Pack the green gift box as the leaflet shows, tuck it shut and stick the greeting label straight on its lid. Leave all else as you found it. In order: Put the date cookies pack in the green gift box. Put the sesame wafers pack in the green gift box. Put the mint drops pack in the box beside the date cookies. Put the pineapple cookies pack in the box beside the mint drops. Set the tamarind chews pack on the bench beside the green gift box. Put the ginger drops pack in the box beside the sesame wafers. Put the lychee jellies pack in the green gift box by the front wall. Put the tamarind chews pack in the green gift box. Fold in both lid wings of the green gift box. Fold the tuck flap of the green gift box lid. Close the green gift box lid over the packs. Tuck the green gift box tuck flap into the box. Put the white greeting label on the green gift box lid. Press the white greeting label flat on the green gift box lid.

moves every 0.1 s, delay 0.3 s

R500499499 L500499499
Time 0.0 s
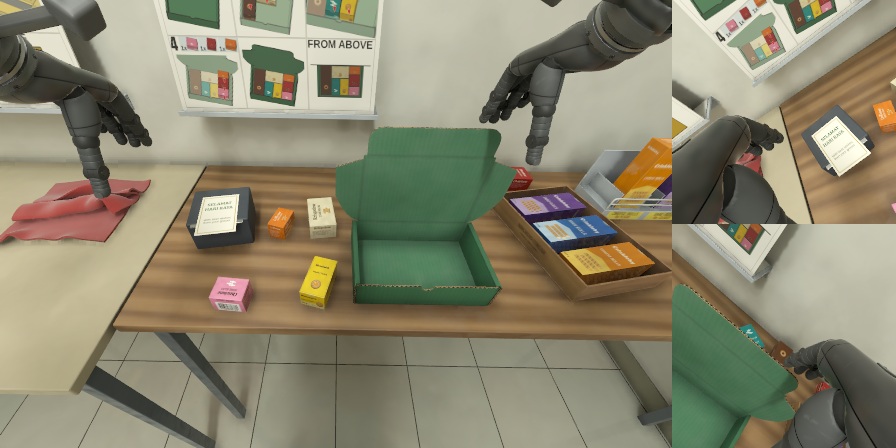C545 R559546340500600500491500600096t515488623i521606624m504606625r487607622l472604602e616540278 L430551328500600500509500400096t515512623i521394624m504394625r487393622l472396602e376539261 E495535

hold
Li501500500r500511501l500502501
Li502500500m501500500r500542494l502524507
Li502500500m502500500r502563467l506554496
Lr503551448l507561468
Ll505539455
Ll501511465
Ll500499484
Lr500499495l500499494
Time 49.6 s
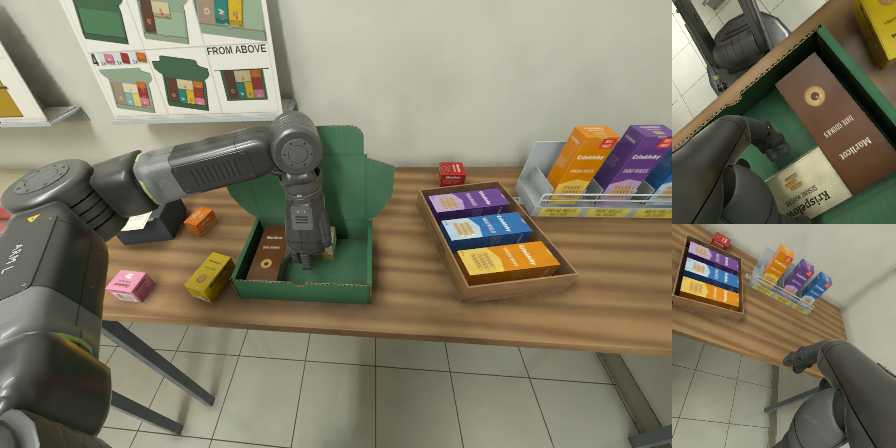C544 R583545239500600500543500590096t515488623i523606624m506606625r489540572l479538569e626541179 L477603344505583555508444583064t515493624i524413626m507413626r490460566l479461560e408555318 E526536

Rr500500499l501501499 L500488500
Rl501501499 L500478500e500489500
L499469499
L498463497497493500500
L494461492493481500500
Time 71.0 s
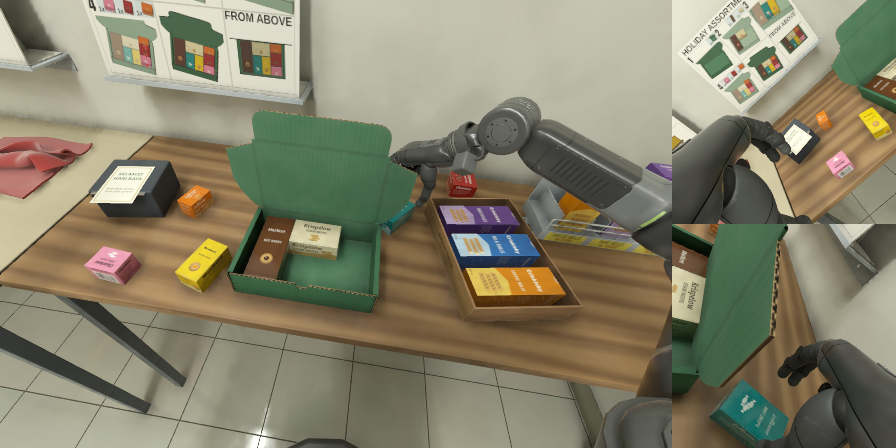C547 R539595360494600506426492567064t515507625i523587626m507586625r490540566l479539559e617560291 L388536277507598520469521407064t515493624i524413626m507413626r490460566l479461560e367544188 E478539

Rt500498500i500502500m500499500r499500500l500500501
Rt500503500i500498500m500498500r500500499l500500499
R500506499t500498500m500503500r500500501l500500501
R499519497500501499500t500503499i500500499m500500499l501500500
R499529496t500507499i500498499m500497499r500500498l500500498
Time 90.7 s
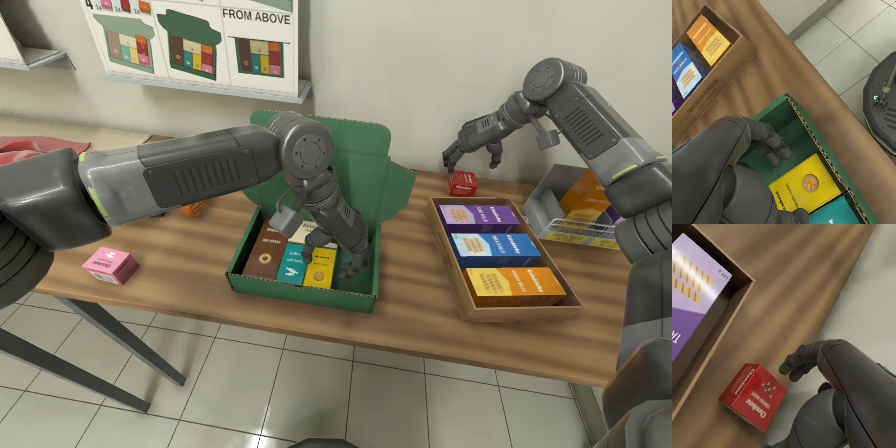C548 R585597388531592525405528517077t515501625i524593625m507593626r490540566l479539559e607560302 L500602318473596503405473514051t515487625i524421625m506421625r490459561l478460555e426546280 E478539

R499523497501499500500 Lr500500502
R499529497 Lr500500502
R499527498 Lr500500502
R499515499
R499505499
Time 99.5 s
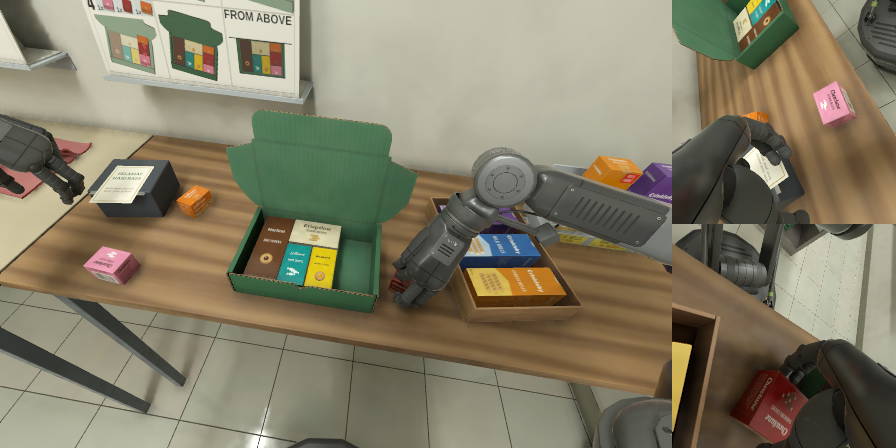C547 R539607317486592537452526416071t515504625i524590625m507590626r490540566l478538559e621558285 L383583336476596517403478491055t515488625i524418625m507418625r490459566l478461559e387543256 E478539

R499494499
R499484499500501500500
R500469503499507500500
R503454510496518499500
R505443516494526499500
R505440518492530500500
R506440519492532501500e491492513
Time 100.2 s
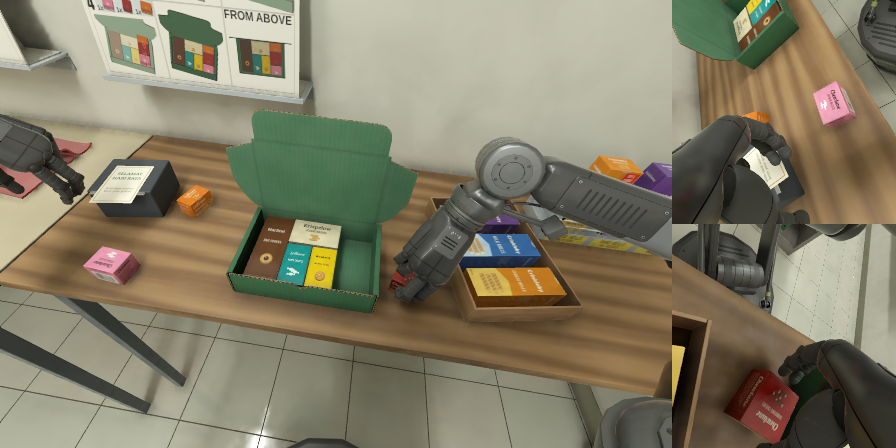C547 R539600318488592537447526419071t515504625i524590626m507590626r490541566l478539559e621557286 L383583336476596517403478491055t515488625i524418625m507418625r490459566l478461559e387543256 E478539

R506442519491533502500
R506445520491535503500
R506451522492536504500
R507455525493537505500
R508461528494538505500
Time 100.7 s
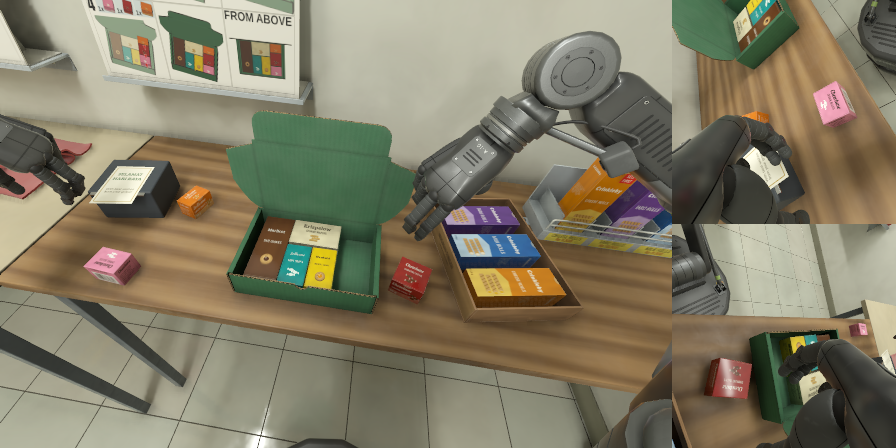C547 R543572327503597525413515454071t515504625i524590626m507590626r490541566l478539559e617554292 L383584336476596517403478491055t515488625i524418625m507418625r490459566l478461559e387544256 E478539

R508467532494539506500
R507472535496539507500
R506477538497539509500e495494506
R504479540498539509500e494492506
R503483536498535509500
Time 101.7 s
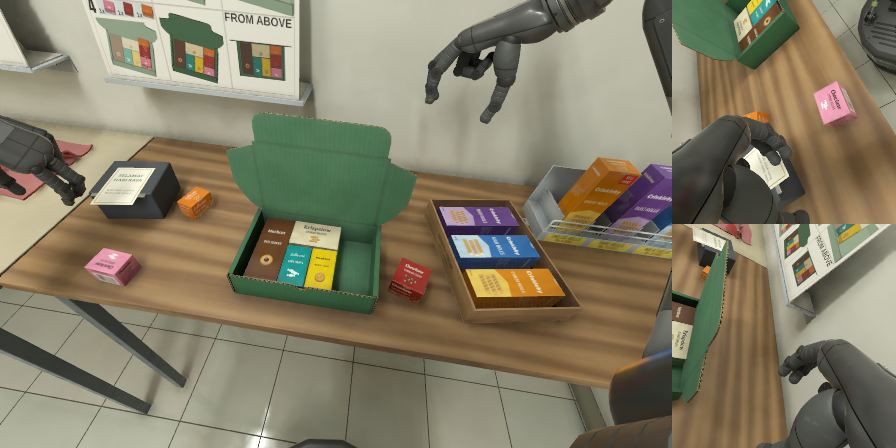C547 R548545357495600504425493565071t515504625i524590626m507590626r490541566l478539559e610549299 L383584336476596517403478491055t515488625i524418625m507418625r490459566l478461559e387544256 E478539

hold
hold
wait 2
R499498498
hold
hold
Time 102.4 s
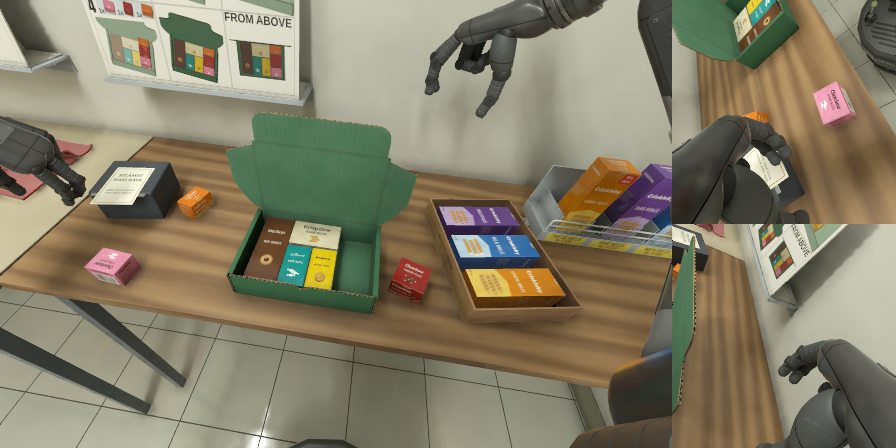C547 R547544358494600506428492569071t515504625i524590626m507590626r490541566l478539559e610549299 L383584336476596517403478491055t515488625i524418625m507418625r490459566l478461559e387544256 E478539

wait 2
B499504493
B497510479
B495518464
B493524451
B491530441
B491533433
B491535428
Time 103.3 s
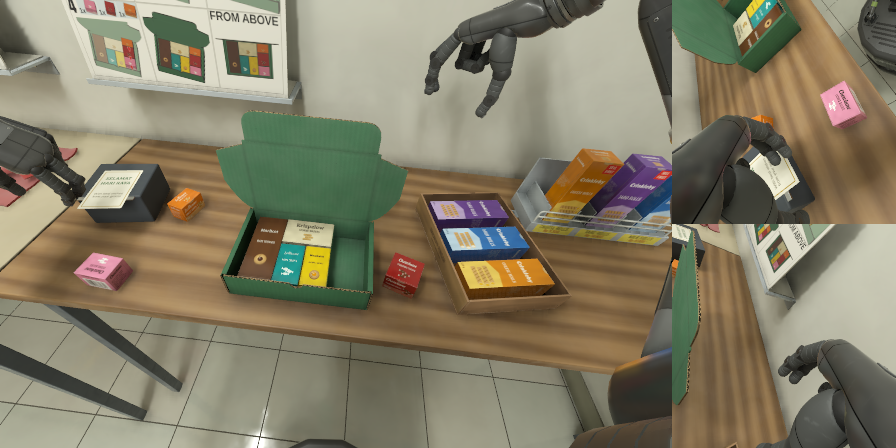C547 R547545358494600505428492569071t515504625i524590626m507590626r490541566l478539559e610549295 L383584336476596517403478491055t515488625i524418625m507418625r490459566l478461559e386544257 E478539

B491536427
B490535430
B491532434
B492528442
B494523454
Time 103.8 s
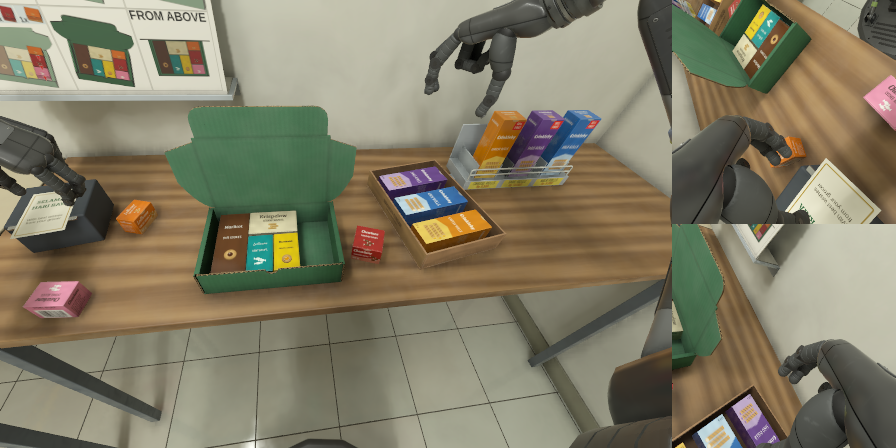C547 R547544358494600506428492569071t515504625i524590626m507590626r490541566l478539559e611549295 L383584336477596517403478491055t515488625i524418625m507418625r490459566l478461559e387544258 E478539

B495517466
B497509480
hold
hold
hold
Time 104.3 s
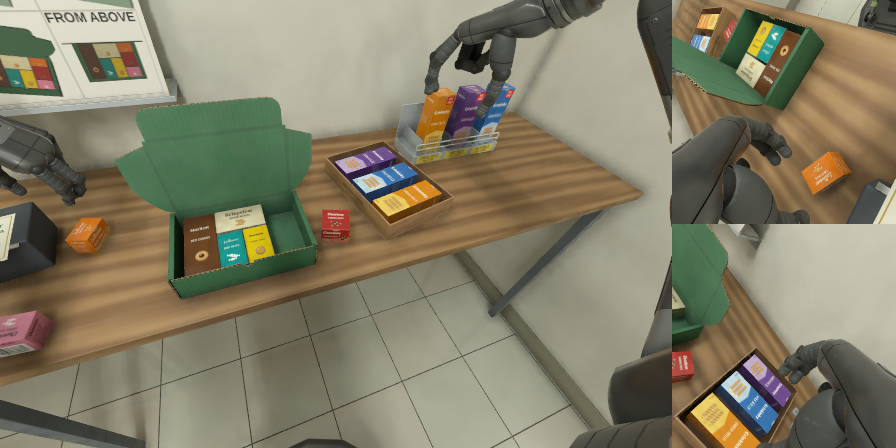C547 R547544359494600506428492569071t515504625i524590626m507590626r490541566l478539559e611549299 L383584336477596517403478491055t515488625i524418625m507418625r490459566l478461559e388544257 E478539

hold
hold
E502500
E517497
E545493
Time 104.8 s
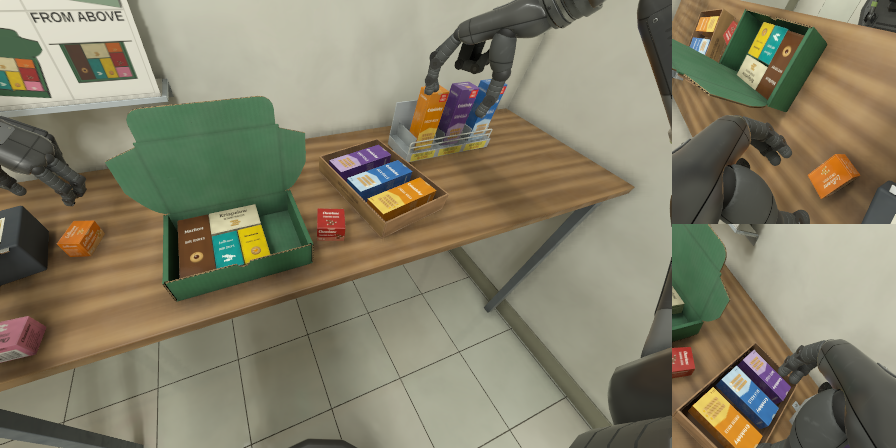C547 R547544358494600506428492569071t515504625i524590626m507590626r490541566l478539559e610549299 L383584336476596517403478491055t515488625i524418625m507418625r490459566l478461559e387544256 E478539

E577488
E599485
E602484
E585486
R499499499 E554491
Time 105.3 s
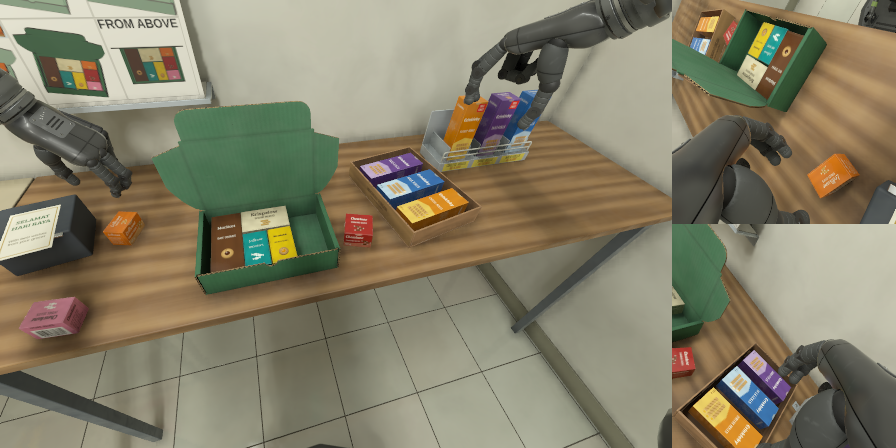C546 R573545345495600507444492582071t515504625i524590626m507590626r490541566l478539559e623549275 L408584357480596522403478511055t515488625i524418625m507418625r490459566l478461559e395544277 E490537

hold
hold
hold
hold
hold
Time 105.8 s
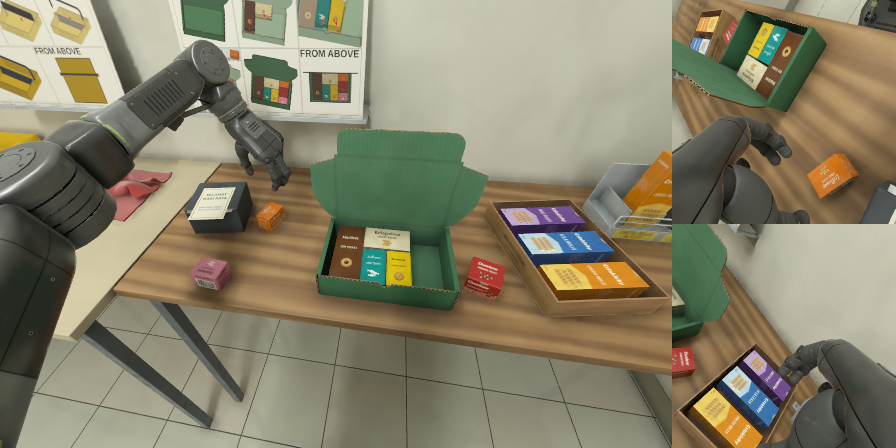C543 R610546312498600508475492597071t515504625i524590626m507590626r490541566l478539559e632550228 L458586379489596527413478543055t515488625i524418625m507418625r490459566l478461559e419545309 E510534

hold
L499512499
L499525498
L498532498
L498528499
L498517499500500500500
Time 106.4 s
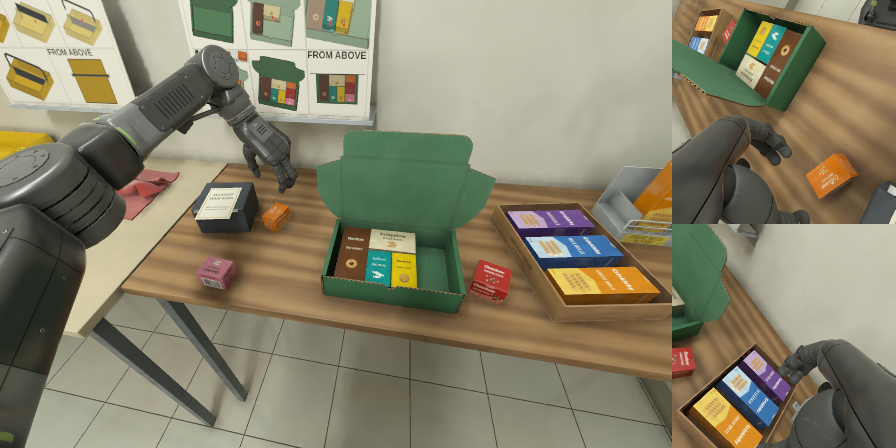C543 R610546311498600508476492597071t515504625i524590626m507590626r490541566l478539559e632550227 L459590379489596527413478544055t515488625i524418625m507418625r490459566l478461559e419548310 E511534

L499507499
hold
hold
hold
hold
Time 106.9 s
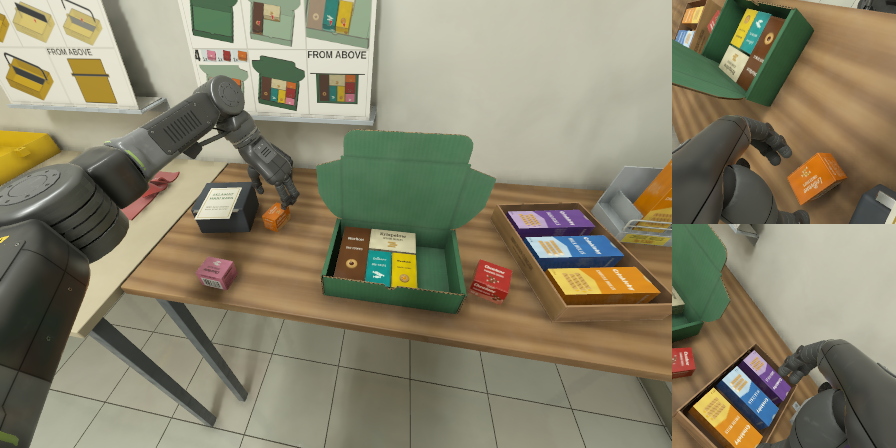C543 R610546311498600508476492597071t515504625i524590626m507590626r490541566l478539559e632550227 L459598379489596527413478544055t515488625i524418625m507418625r490459566l478461559e417552309 E511534

L498512498
L498525498500501500500
L498532498
L499528499e500511500
L499517499
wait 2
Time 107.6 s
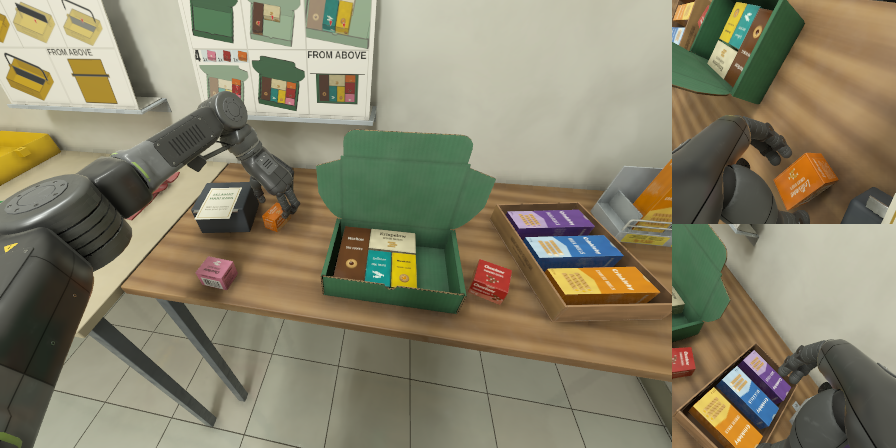C543 R610546311498600508476492597071t515504625i524590626m507590626r490541566l478539559e632550227 L459607379489596527413478545055t515488625i524418625m507418625r490459566l478461559e417557309 E511534

Lt500497500i500503500m500503500
Lt500492500i500508500m500509500
Lt500488500i500512500m500512500
Lt500496500i500505500m500505500
Lt501495499i500503499m500502499
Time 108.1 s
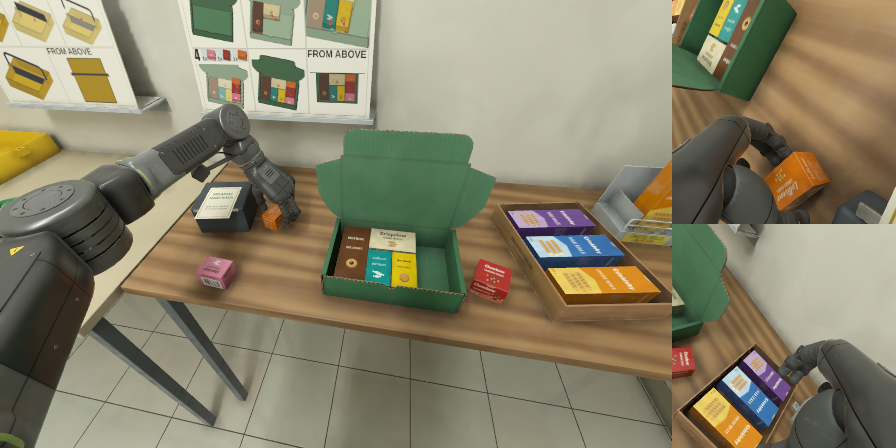C543 R610546311498600508476492597071t515504625i524590626m507590626r490541566l478539559e632550227 L459610379489596527413477545049t515485625i524421625m507421625r490459566l478461559e417557309 E511534

Lt501490498i499504499m500503498r500500497l500500498
L499498499t501485497i499506499m499506498l501500497
L499489499t501487497r500500497
L499478499i499508499m500507499r500500497l501499498
L500466499l501500498
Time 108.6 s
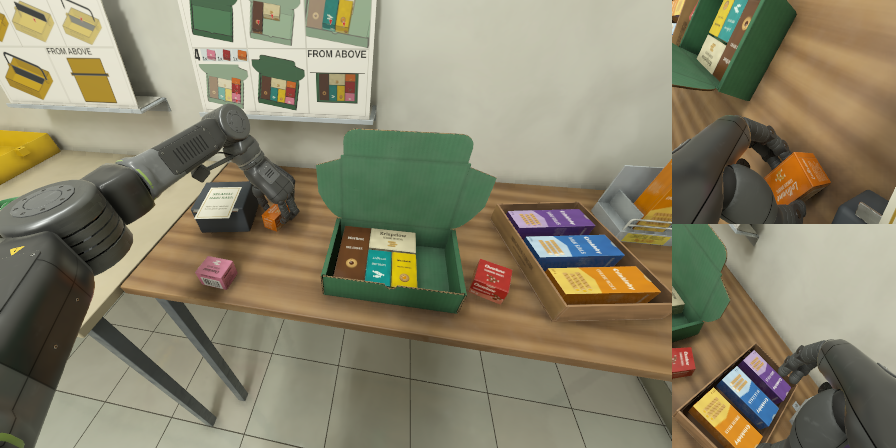C543 R610546311498600508476492597071t515504625i524590626m507590626r490541566l478539559e632550227 L459610379489596527413478545035t515478624i524427625m506428625r490459563l479461558e417557309 E511534

L500463498m500508498r500500497l500500498
L500472499t501488498l500500498
L499488499r500499497l500500498
hold
Lm500506498r500499498l500499498
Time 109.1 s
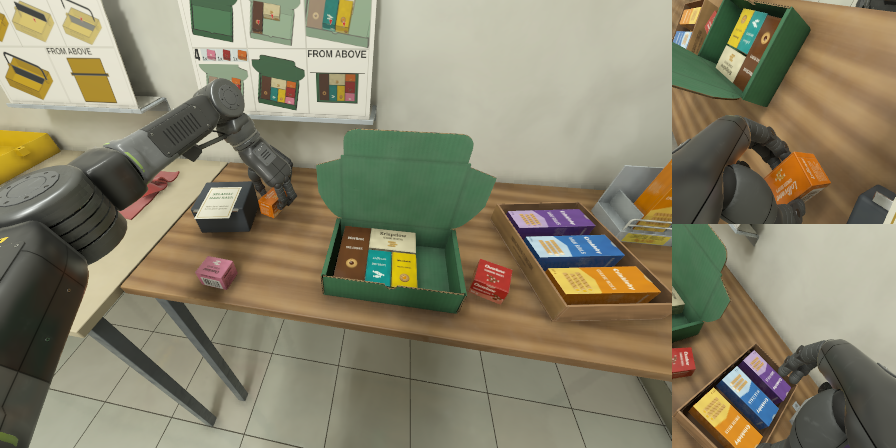C543 R610546311498600508476492597071t515504625i524590626m507590626r490541566l478539559e632550227 L459597379489596527413478545034t515478624i523428625m506429625r490459560l479460554e417551309 E511534

hold
L500496491501504501500r499499498
L501491477502510503500
L507486461504518504500t500487497r500499499l500499499e473492490
L515483451505524505500e475490489
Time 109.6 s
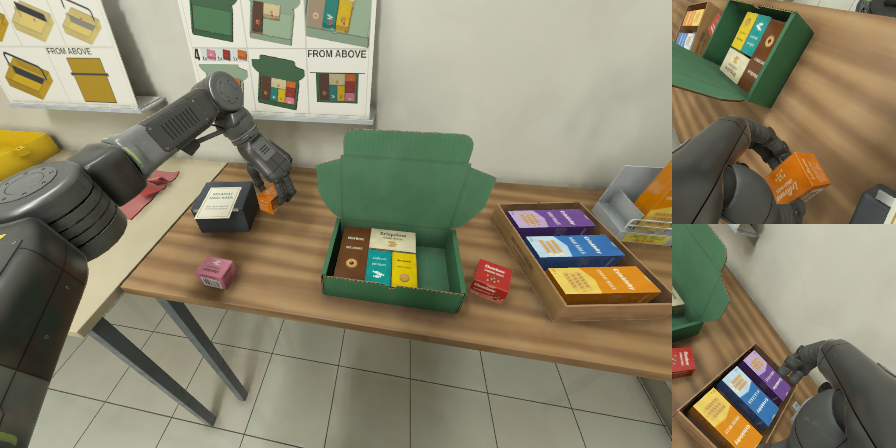C543 R610546311498600508476492597071t515504625i524590626m507590626r490541566l478539559e632550227 L459596378489596527414477546034t515478624i523428625m506429625r490458557l478459552e416551309 E511534

L526483447505527506500e485489492
L536485450506527506500
L545487458506527506500
L552490466506527505500
L557493473506527505500e537490513
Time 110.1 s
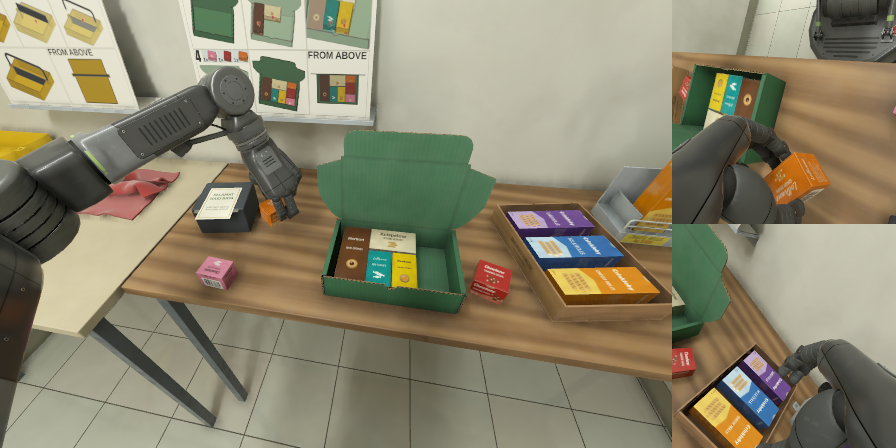C543 R610546311498600508476492597071t515504625i524590626m507590626r490541566l478539559e632550228 L469590357493592539440465571034t514478624i523428625m506429625r490457556l478458551e407547305 E511534

L560496478506526504500e545490514
L562498483506525503500e551493513
L562501487507522502500e554497511
L563502490507521501500e555497507
L564505492507519500500e557499504
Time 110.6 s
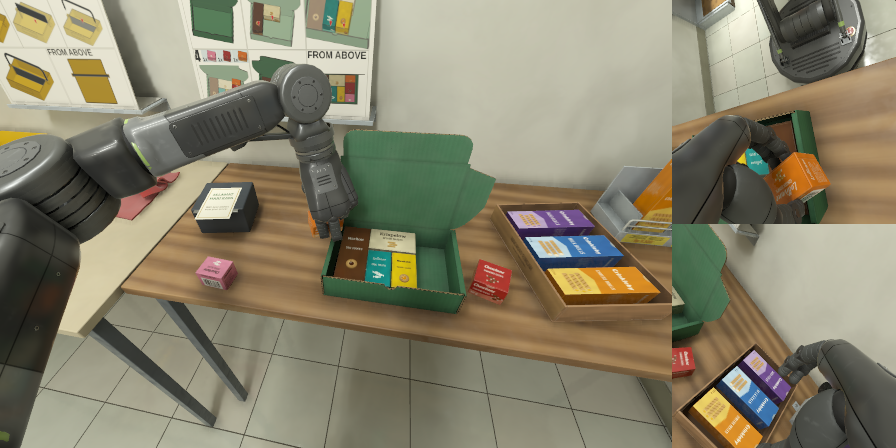C543 R610546311498600508476492597071t515504625i524590626m507590626r490541566l478539559e632550228 L497587345506587549479453586034t514478624i523428625m506429625r490457556l478458551e424543310 E511534

L564506496507518499500e557501500
L565509499507517498500e561504497
L558508502506515498500e555505493
L547508503504512498500e548505492
L530505502503507498500
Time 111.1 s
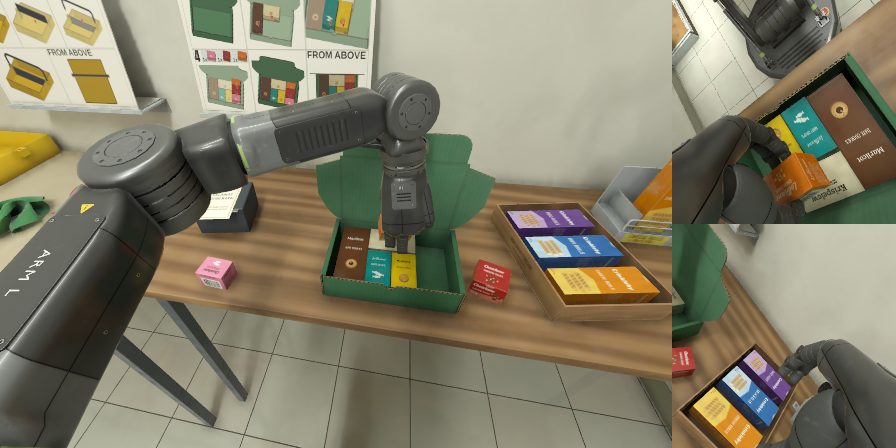C543 R610546311498600508476492597071t515504625i524590626m507590626r490541566l478539559e632550228 L529590343522581554506443582034t514478624i523428625m506429625r490457556l478458551e452543312 E511534

L513502501502503499500
hold
L498498500
hold
hold
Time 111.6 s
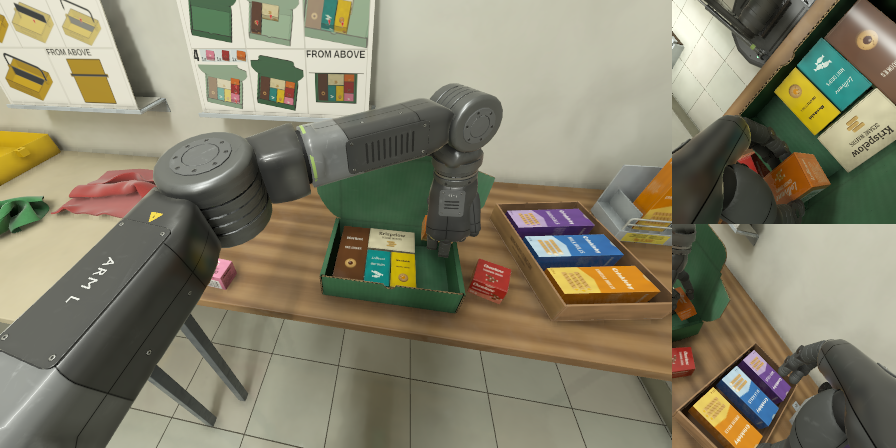C543 R610546311498600508476492597071t515504625i524590626m507590626r490541566l478539559e631550228 L543592343529578555515440578034t514477624i523428625m506429625r490457556l478458551e465544309 E511534

hold
Lt502488498
L498502500
L497508502
L497514502499500500500
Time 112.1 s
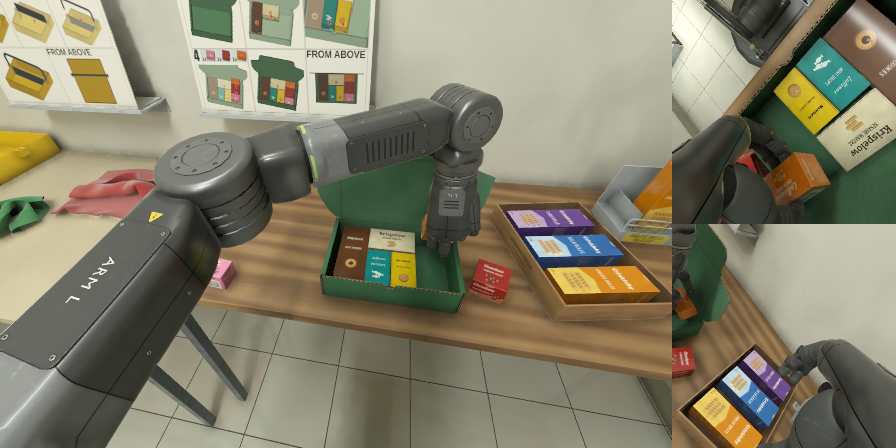C543 R610546311498600508476492597071t515504625i524590626m507590626r490541566l478539559e632550228 L543592344529578555515439578034t514478624i523428625m506429625r490457556l478458551e465544309 E511534

L498519501
L499521500
L499521499
L499520500
L498519500
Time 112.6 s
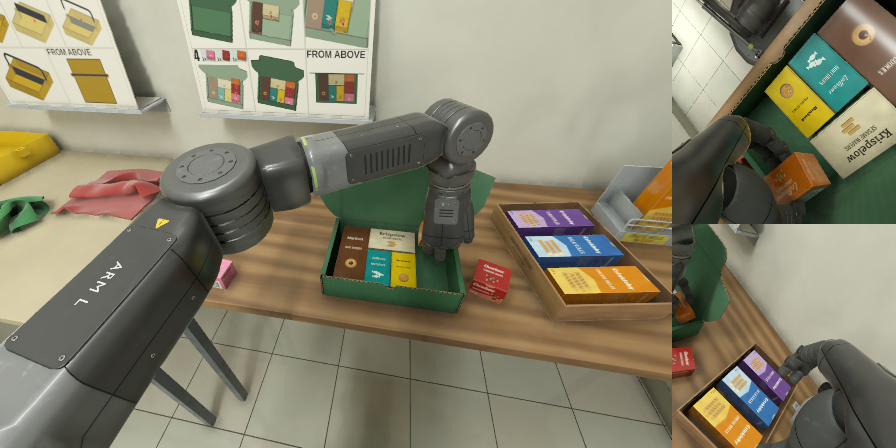C543 R610546311498600508476492597071t515504625i524590626m507590626r490541566l478539559e632550228 L543599345529579554515440579034t515478624i523428625m506429625r490457556l478458551e465548310 E511534

L498515502
L497510503
L498504503t500494499i500504499m500503499
Lt500501500i500501500m500501500
L499499500i500499500m500499500
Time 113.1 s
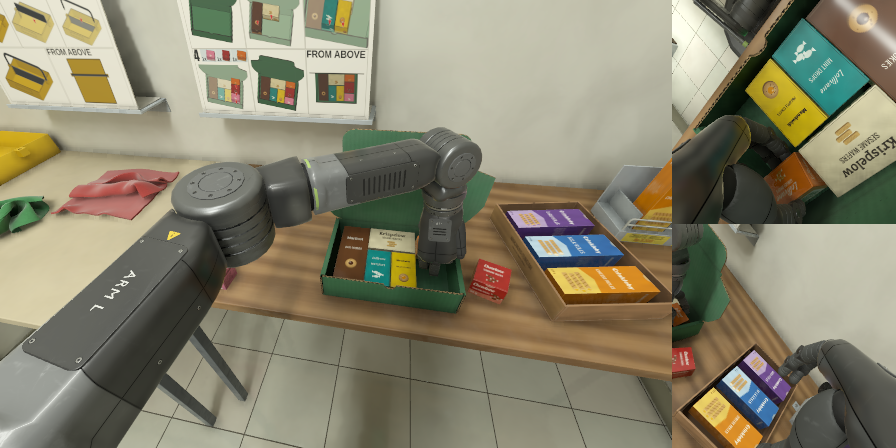C543 R610546311498600508476492597071t515504625i524590626m507590626r490541566l478539559e632550228 L543608346529579554515440579034t515478624i523428625m506429625r490457556l478458551e465553310 E511534

Lt500501500i500498500m500498500
Lt500501500i500497500m500497500
Lt500502500i500497500m500497500
Lt500503500
Lt500502500
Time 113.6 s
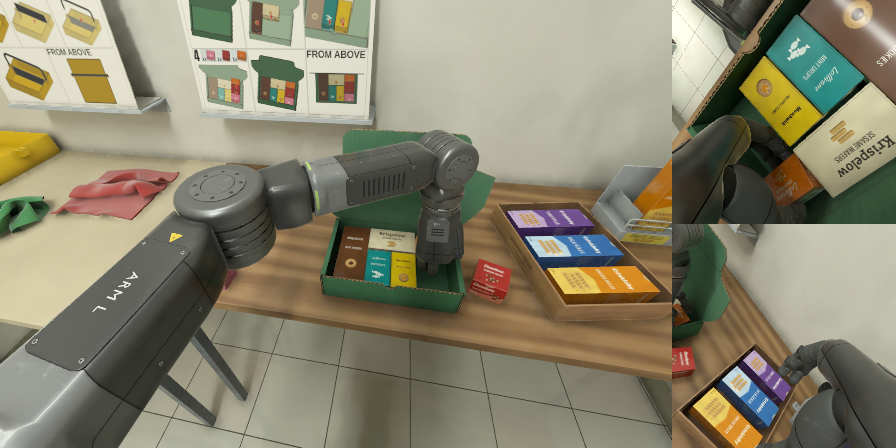C543 R610546311498600508476492597071t515504625i524590626m507590626r490541566l478539559e632550228 L542609346529579554515440579039t514480624i524426625m507426625r490457556l478458551e465554310 E511534

hold
hold
L499497499
L499492499
L499491499
L499493499
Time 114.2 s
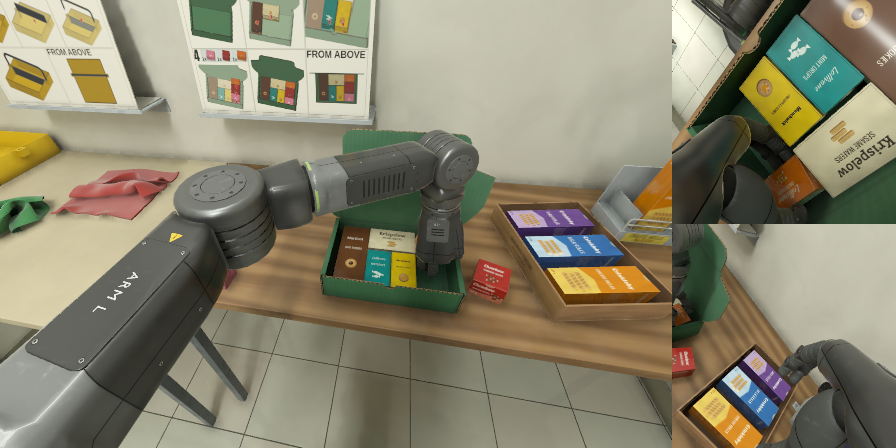C543 R610546311498600508476492597071t515504625i524590626m507590626r490541566l478539559e632550228 L542609346529579554515440579043t514483624i524424625m507424625r490457556l478458551e465554310 E511534

Lm500499500r500500503l500502504
Lt501500500r500501504l500501503
Lr500502507l501502506
L498498499r500501504l501500503
L498491500501499500500r499500504l500500503
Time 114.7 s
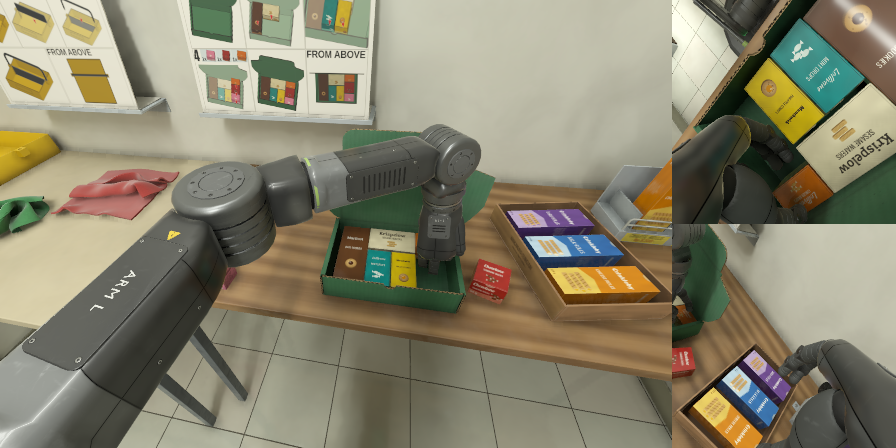C543 R610546311498600508476492597071t515504625i524590626m507590626r490541566l478539559e632550228 L543606346529579554515440579044t514483624i524424625m507424625r490458558l478460553e465553310 E511534

L498483500r500500502l500500502e503488499
L499472500r500500502l500501503
L495467499t500502500i500498500m500499500r500500502
L475472496497500502500r500501501
L452480494494500504500t500503500i500497500m500498500r500501501
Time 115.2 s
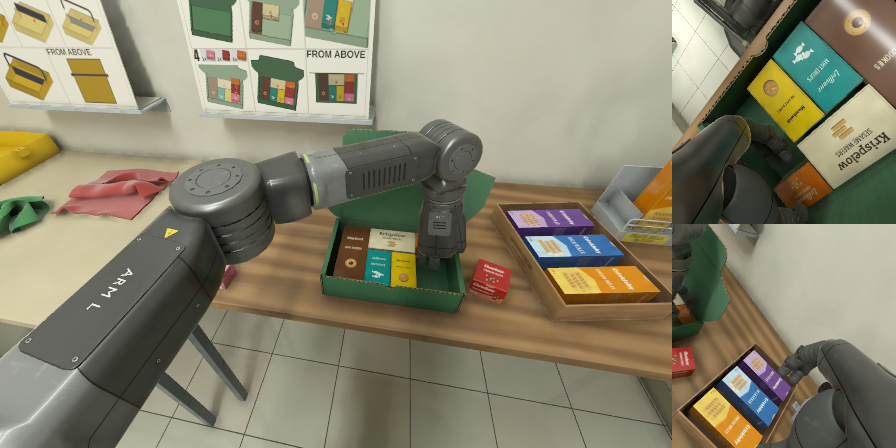C543 R610546311498600508476492597071t515504625i524590626m507590626r490541566l478539559e632550228 L542603346529578555514440578044t515483624i524424625m507423625r490459564l478460558e465549310 E511534

L436487495492500505500m500498500e450494508
L433489495491500505500t500502500i500498500m500497500e449494505
L433491496491500506500t500502500i500498500e452497502
L435493496491500506500t500502500i500498500m500498500e456498500
L434495496491500507500t500503500i500497500m500498500e456500497
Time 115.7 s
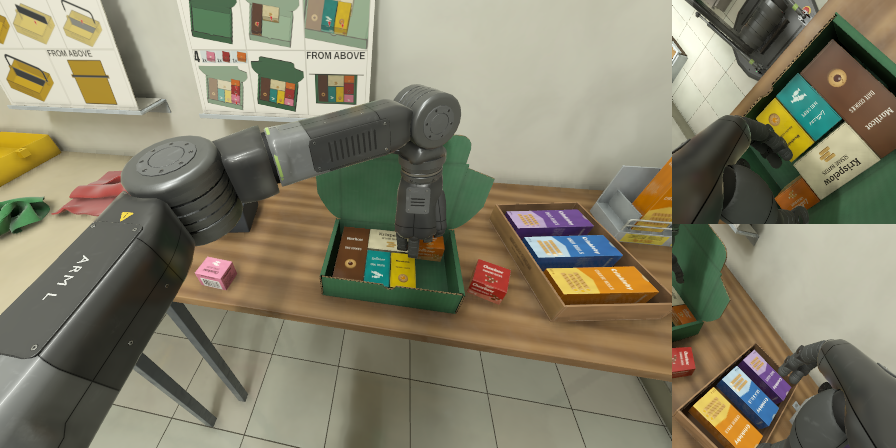C543 R610546311498600508476492597071t515504625i524590626m507590626r490541566l478539559e632550228 L524592345525583549517446583049t515485624i524421625m507421625r490460566l478461560e447545312 E511534

L434498497491500507500m500498500e458501495
L434501496491500506500t500503500i500497500m500497500e458502493
L434504495491500506500e457495489
L434505495492500505500t500502500i500498500m500498500e458494487
L435505495492500505500e460490484
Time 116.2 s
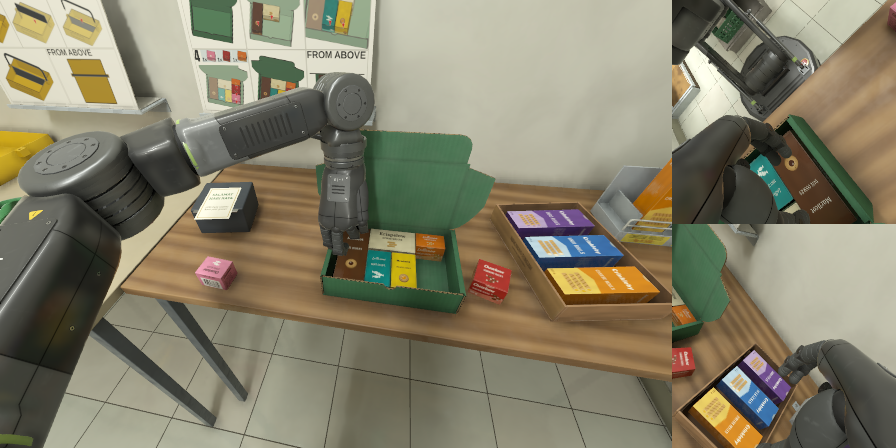C543 R610546311498600508476492597071t515504625i524590626m507590626r490541566l478539559e632551228 L493590343517592537522460589056t515489624i524418625m507418625r490460566l478461560e425544311 E511534

L434508493492500505500e461495483
L435508493493500504500e463500483
L435509493493500504500e465498481
L437509493494499504500e468496480
L447507494495499503500
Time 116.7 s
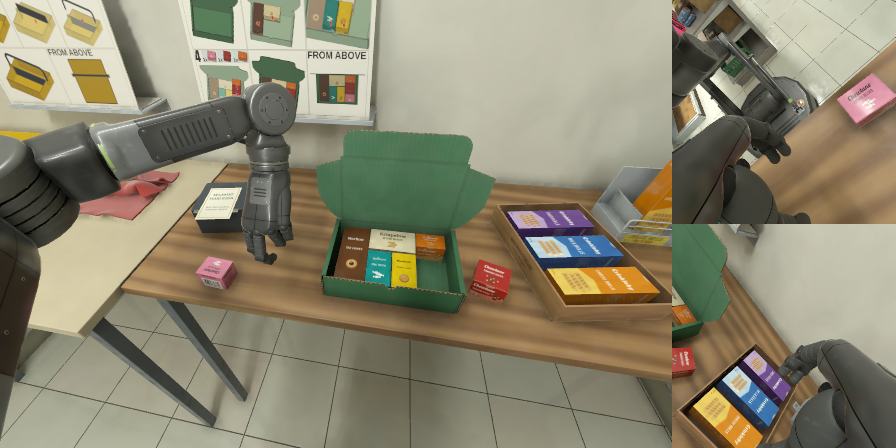C543 R610546311498600508476492597071t515504625i524590626m507590626r490541566l478539559e632551227 L461594340509597524525474593060t515491624i524415625m507416625r490460566l478461560e405542303 E511534

L458506494496499503500
L476503496498500502500
hold
L499499499
hold
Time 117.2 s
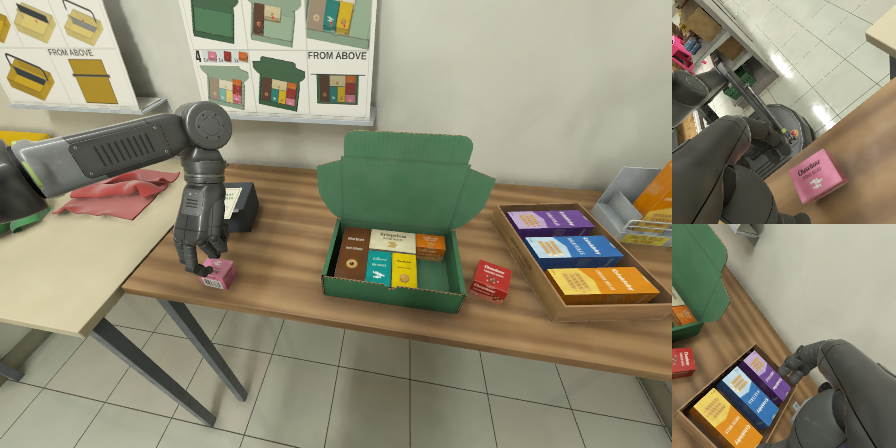C543 R610546311498600508476492597071t515504625i524590626m507590626r490541566l478539559e632551228 L435598337504599516525484596060t515491624i524415625m507416625r490460566l478461560e393542296 E511534

hold
hold
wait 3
L502512500500501500500
L503525501499502500500
L502532501499502500500
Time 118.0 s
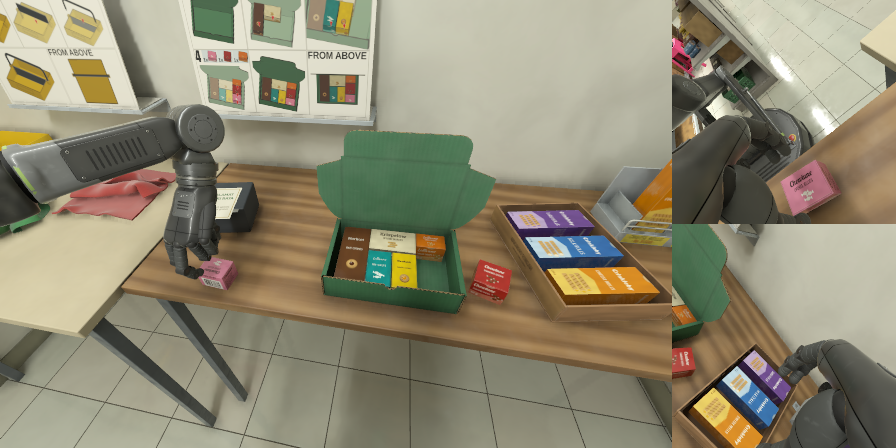C543 R610546311498600508476492597071t515504625i524590626m507590626r490541566l478539559e632550228 L434598337504599516525484595060t515491624i524415625m507416625r490460566l478461560e393542295 E511534

L500528501
L499517500e501504501
hold
hold
Lt500497500i500503500m500503500
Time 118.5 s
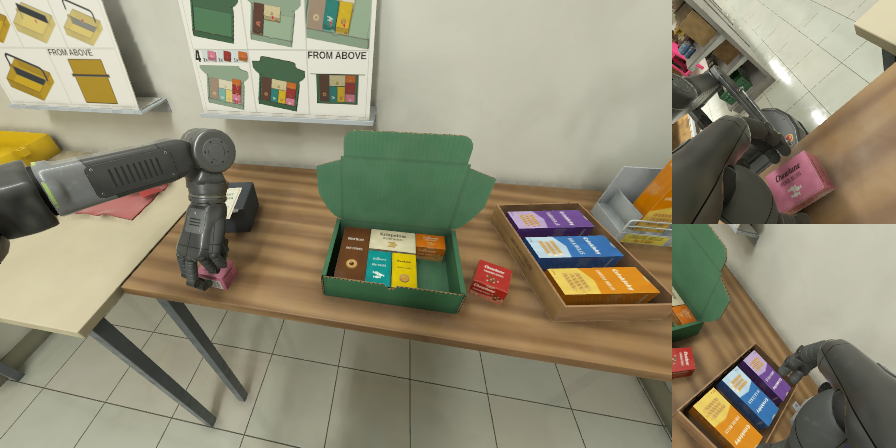C543 R610546311498600508476492597071t515504625i524590626m507590626r490541566l478539559e632550227 L435609337504599514527485595060t515491624i524415625m507416625r490460566l478461560e394547297 E511534

Lt500491500i500508500m500508500
Lt500488500i500512500m500512500
Lt500497500i500504500m500504500
Lt501496500i500502500m499502500r500500499l501500499
Lt501490498i500503499m499503498r500500497l501500497
